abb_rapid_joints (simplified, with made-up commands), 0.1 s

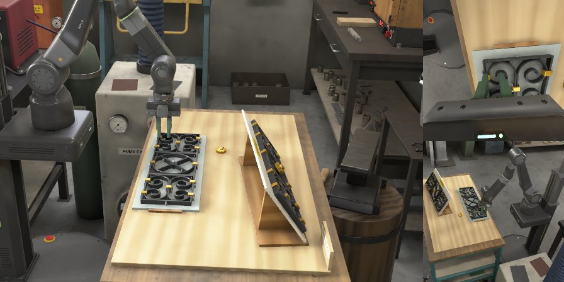R joints 0 38 106 0 36 90, 453 -64 49, 0 0 -100, 100 1 0, 21. Torso joints 502. Base. Camera 664 -1749 858, -3 90 -44, 100 4 3
MoveAbsJ [-0.2,37.8,106.3,-0.1,36.2,89.6], v10, fine, tool0;
g_MoveTo 20.9;
Set_torso [501.6];
Set_base [0.0,0.0,0.0];

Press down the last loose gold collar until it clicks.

MoveAbsJ [-0.2,39.0,107.0,-0.1,34.0,89.7], v50, fine, tool0;
g_MoveTo 20.8;
Set_torso [500.1];
Set_base [0.0,0.1,0.0];
